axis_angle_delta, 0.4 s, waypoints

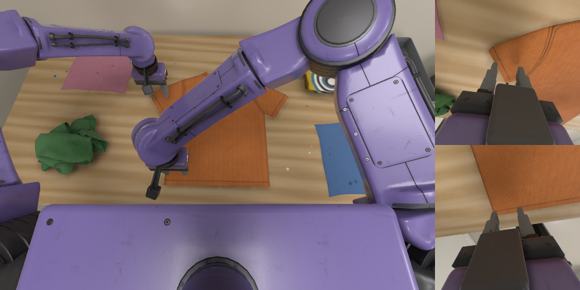R 264 120 73, 0 0 -100, -1 -100 0, 42. L 548 208 47, 0 0 -100, -1 -100 0, 42. Base. Head 0 68. Camera 107 0 653, 37 0 -93, 0 -100 0

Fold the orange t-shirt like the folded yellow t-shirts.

right position: -0.6 1.1 -3.1; rotation: 0.36 -0.17 0.92 0.6
left position: 0.0 0.0 -0.5; rotation: 0.88 -0.04 -0.48 0.2
base: 0.1 0.0 0.0
